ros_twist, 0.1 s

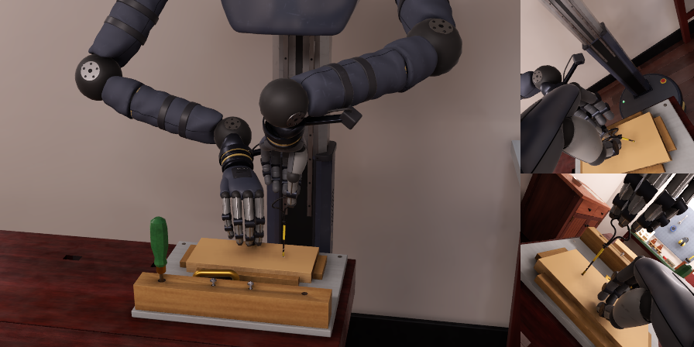R 431 -1 37, 36 14 -92, 87 32 39, 1, tips 15 39 124, 21 55 125, 4 55 125, -12 56 122, -27 58 110. L 467 74 144, -4 -3 -100, 99 14 -5, 28, tips 15 -25 124, 21 -68 125, 4 -69 126, -13 -69 121, -27 -71 109. Base. Camera 1688 273 652, -91 -19 -36, -20 98 -1

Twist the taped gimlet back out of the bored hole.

right_twist: {linear: {x: 0.000, y: 0.000, z: 0.000}, angular: {x: 0.00, y: 0.00, z: 0.00}}
right_gripper: {position: 0.018}
right_thumb: {thumb_x: 0.000, thumb_y: 0.000, thumb_z: 0.000}
right_index: {index_x: 0.000, index_y: 0.000, index_z: 0.000}
right_middle: {middle_x: 0.000, middle_y: 0.000, middle_z: 0.000}
right_ring: {ring_x: 0.000, ring_y: 0.000, ring_z: 0.000}
right_little: {little_x: 0.000, little_y: 0.000, little_z: 0.000}
left_twist: {linear: {x: 0.000, y: -0.003, z: -0.063}, angular: {x: 0.02, y: 0.01, z: -0.07}}
left_gripper: {position: 0.019}
left_thumb: {thumb_x: 0.000, thumb_y: 0.000, thumb_z: 0.000}
left_index: {index_x: 0.000, index_y: 0.000, index_z: 0.000}
left_middle: {middle_x: 0.000, middle_y: 0.012, middle_z: 0.000}
left_ring: {ring_x: 0.005, ring_y: -0.012, ring_z: 0.000}
left_little: {little_x: 0.000, little_y: 0.000, little_z: 0.000}
cmd_vel: {linear: {x: 0.000, y: 0.000}, angular: {z: 0.00}}
